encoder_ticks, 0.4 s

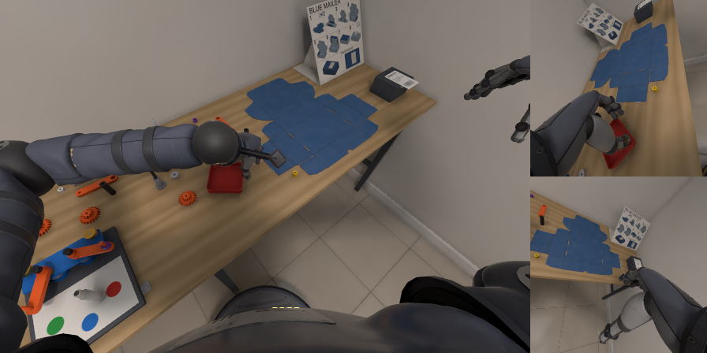R joints 44 122 -38 119 109 -52 9, 382 -477 1128, 0 0 -100, 100 0 0, 96, tips 15 -12 123, 21 106 124, 4 106 125, -13 107 122, -28 104 102. L joints 76 25 -87 119 -138 80 -110, 460 -20 938, 0 0 -100, -91 42 0, 38, tips 15 -21 124, 24 -73 126, 6 -74 126, -10 -40 66, -21 -39 59. Torso joints 695. Base. Camera 121 -10 1394, 55 -8 -83, -14 -99 0
2554,3433,1615,3397,3291,1455,2149,96,15,-12,123,21,106,124,4,106,125,-13,107,122,-28,104,102,2908,2335,1057,3403,480,2959,802,38,15,-21,124,24,-73,126,6,-74,126,-10,-40,66,-21,-39,59,695,0,0,2048

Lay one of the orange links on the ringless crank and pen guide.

2556,3434,1613,3398,3291,1457,2148,96,15,-12,123,21,106,124,4,106,125,-13,107,122,-28,104,102,2908,2335,1057,3403,479,2960,803,38,15,-20,124,24,-73,125,6,-74,126,-10,-40,65,-20,-39,59,695,0,0,2200
